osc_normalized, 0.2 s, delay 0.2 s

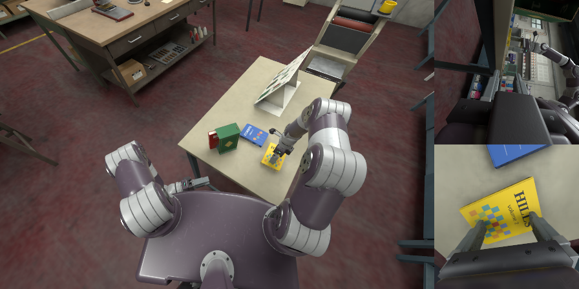R 443 -277 832, 0 0 -100, 81 -59 0, 93. L 266 89 811, 38 -92 0, -1 -1 100, 32. Base. Camera 7 9 1627, 51 5 -86, 10 -99 0

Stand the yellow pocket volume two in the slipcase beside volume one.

[-0.143, 0.056, 0.001, 0.003, -0.003, 0.099, -0.99, 0.000, 0.000, 0.000, 0.000, 0.000, 0.000, 0.31, 0.000, 0.000, 0.000]
